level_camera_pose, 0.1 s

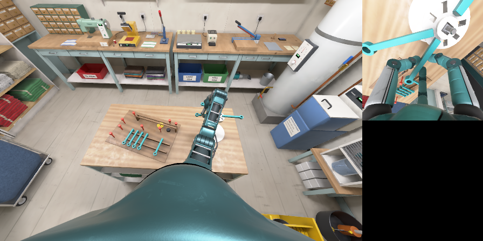R 183 656 509, -4 100 -4, -4 -4 -100, 21, tips 0 -14 152, 18 11 153, -19 11 153. Base. Head 3 55. Camera 1682, 0 82 58, 100 0 0
R546664377496600496496496400021t500500500i500500500m500500500 B500500500 E500500

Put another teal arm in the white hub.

R546664377497600496495496400007t500505498i498498500m502499499 E501500
